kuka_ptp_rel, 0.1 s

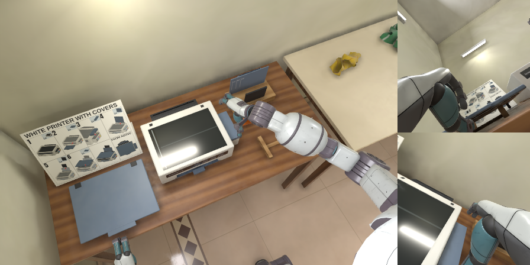R joints 39 32 -38 104 19 -71 47, 717 -134 141, 8 12 -99, 100 -5 8, 119, tips 21 -33 141, 30 148 141, 6 149 142. L joints -18 23 16 91 6 46 24, 464 496 74, 96 -5 -27, -27 1 -96, 16, tips 21 -9 153, 29 -44 130, 7 -47 128. Torso joints 556. Base. Camera 197 262 1251, 42 -19 -89, -44 -90 -1

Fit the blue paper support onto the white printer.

R: PTP_REL {A1 0.96, A2 0.38, A3 0.88, A4 -0.33, A5 2.04, A6 -0.48, A7 -0.84}
R: SET_thumb({thumb_x 0.0, thumb_y 4.0, thumb_z 3.0})
R: SET_index({index_x 0.0, index_y -3.0, index_z 3.0})
R: SET_middle({middle_x 0.0, middle_y -3.0, middle_z 3.0})
